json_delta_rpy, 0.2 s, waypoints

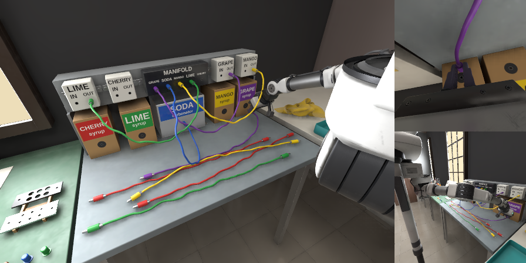R 861 -367 57, 63 -1 -77, 2 100 0, 14. Base. Camera 184 253 499, 77 -34 -54, -43 -90 -5

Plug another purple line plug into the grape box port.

{"arm": {"position": {"x": 33.3, "y": -9.2, "z": 12.0}, "grip": 0.00}, "base": {"forward": -0.4, "left": -0.1, "turn_left": 0.0}}
